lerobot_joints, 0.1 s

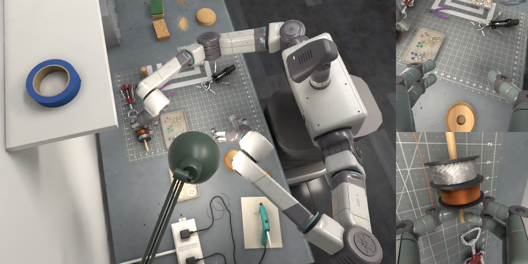R joints 95 20 -58 66 -132 84 -144, 835 -103 26, 43 0 -90, 90 0 43, 6, tips 0 -14 129, 12 9 132, -12 10 132. L joints -20 123 57 125 -51 44 -112, 500 40 210, 18 -64 -75, -96 -27 0, 76, tips 0 47 146, 12 -45 147, -12 -46 147. Torso joints 69. Camera 699 396 1222, -8 -33 -94, -97 23 1
{"right_j1.pos": 95.3, "right_j2.pos": 20.5, "right_j3.pos": -57.7, "right_j4.pos": 66.0, "right_j5.pos": -132.1, "right_j6.pos": 84.4, "right_j7.pos": -144.2, "right_grip.pos": 5, "right_thumb_x.pos": 0.0, "right_thumb_y.pos": -13.8, "right_thumb_z.pos": 129.2, "right_index_x.pos": 11.5, "right_index_y.pos": 9.4, "right_index_z.pos": 131.5, "right_middle_x.pos": -11.5, "right_middle_y.pos": 9.6, "right_middle_z.pos": 132.0, "left_j1.pos": -19.7, "left_j2.pos": 122.9, "left_j3.pos": 57.3, "left_j4.pos": 125.0, "left_j5.pos": -51.2, "left_j6.pos": 44.0, "left_j7.pos": -111.6, "left_grip.pos": 60, "left_thumb_x.pos": 0.0, "left_thumb_y.pos": 47.2, "left_thumb_z.pos": 145.8, "left_index_x.pos": 11.5, "left_index_y.pos": -45.3, "left_index_z.pos": 146.9, "left_middle_x.pos": -11.5, "left_middle_y.pos": -45.6, "left_middle_z.pos": 146.7, "t1.pos": 69.3}

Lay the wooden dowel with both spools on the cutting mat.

{"right_j1.pos": 95.3, "right_j2.pos": 20.4, "right_j3.pos": -57.7, "right_j4.pos": 65.9, "right_j5.pos": -132.1, "right_j6.pos": 84.4, "right_j7.pos": -144.2, "right_grip.pos": 18, "right_thumb_x.pos": 0.0, "right_thumb_y.pos": -22.8, "right_thumb_z.pos": 129.2, "right_index_x.pos": 11.5, "right_index_y.pos": 20.4, "right_index_z.pos": 130.5, "right_middle_x.pos": -11.5, "right_middle_y.pos": 20.6, "right_middle_z.pos": 131.0, "left_j1.pos": -19.7, "left_j2.pos": 122.9, "left_j3.pos": 57.4, "left_j4.pos": 125.0, "left_j5.pos": -51.2, "left_j6.pos": 44.0, "left_j7.pos": -111.6, "left_grip.pos": 60, "left_thumb_x.pos": 0.0, "left_thumb_y.pos": 47.5, "left_thumb_z.pos": 145.8, "left_index_x.pos": 11.5, "left_index_y.pos": -45.7, "left_index_z.pos": 146.9, "left_middle_x.pos": -11.5, "left_middle_y.pos": -45.2, "left_middle_z.pos": 146.7, "t1.pos": 69.3}
